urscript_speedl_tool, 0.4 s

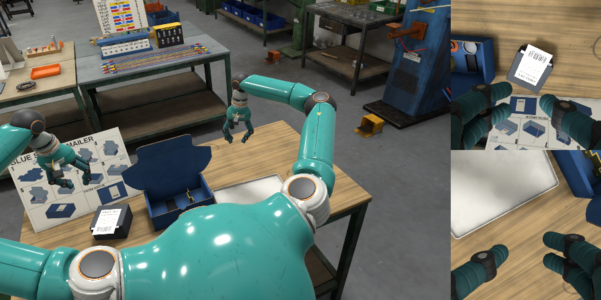R -2 684 996, -11 99 -3, -99 -10 14, 33, tips 0 -25 145, 12 24 147, -12 24 146. L -476 577 668, 6 97 22, -92 14 -37, 26, tips 0 22 146, 12 -21 147, -12 -21 146. Base. Camera 1739, -4 59 80, 100 7 0

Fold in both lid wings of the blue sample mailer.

speedl(in_tool([0.000, 0.000, 0.000, 0.00, 0.00, 0.00]), a=5) # right
rq_move(188) # right
set_thumb([0.000, 0.000, 0.000]) # right
set_index([0.000, 0.000, 0.000]) # right
set_middle([0.000, 0.000, 0.000]) # right
speedl(in_tool([0.000, 0.000, 0.000, 0.00, 0.00, 0.00]), a=5) # left
rq_move(203) # left
set_thumb([0.000, 0.000, 0.000]) # left
set_index([0.000, 0.000, 0.000]) # left
set_middle([0.000, 0.000, 0.000]) # left
set_base([0.051, -0.021, -0.001])
